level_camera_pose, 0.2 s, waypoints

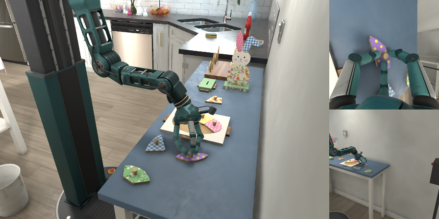R 92 506 597, 10 73 -68, -81 -34 -48, 24, tips 0 -19 152, 18 11 153, -17 10 152. Base. Camera 536, 0 51 86, 100 -1 0
R523627399510573432419466452024t500500500i500500500m500500500 B500500500

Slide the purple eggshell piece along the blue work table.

R523627399509573432419466452024t500497501i499499500
